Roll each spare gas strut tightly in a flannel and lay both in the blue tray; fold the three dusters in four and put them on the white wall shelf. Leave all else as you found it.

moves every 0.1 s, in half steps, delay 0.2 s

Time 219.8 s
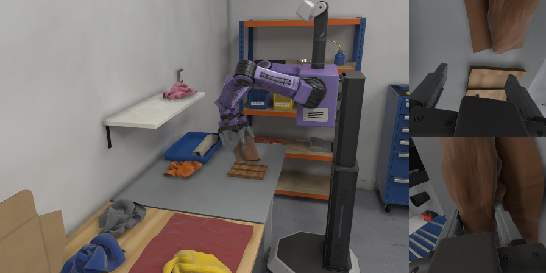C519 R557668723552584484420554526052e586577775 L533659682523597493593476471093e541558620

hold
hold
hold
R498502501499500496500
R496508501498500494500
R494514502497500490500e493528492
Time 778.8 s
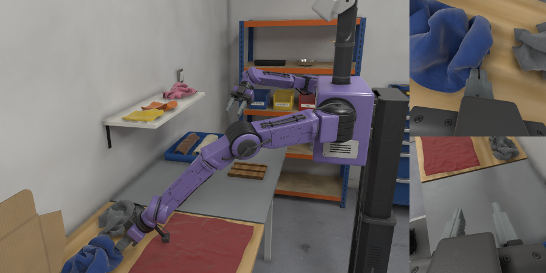C519 R528604630455564439413483546046e630585693 L424678496432572515521499598002e525585489

L514430492497500490500
L512420490495506489500
L510412486491510490500
L510400484488514493500e516418531
L512394484488516493500e518422524
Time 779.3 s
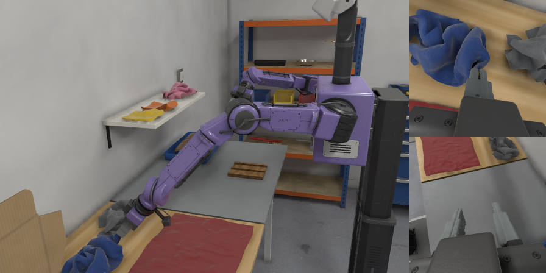C519 R528604630454564439413483546046e630585693 L426664495438577514522500597002e524569495

L510390484488518493500e522426523
L510390484488518493500e522434525
L511390488488518493500e525438526
L512390492486518494500e524442524
L516392499484524494500e529442518
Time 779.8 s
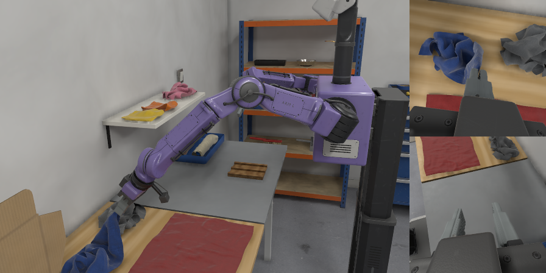C519 R528604630455564439413483546046e630585693 L428641491443581514534508594002e528553500

L520394504482530497500e529444520
L524398510483534499500e532448524
L525398513481536499500e533452532
L524400518482536501500e533456534
L526400517481536499500e532460536
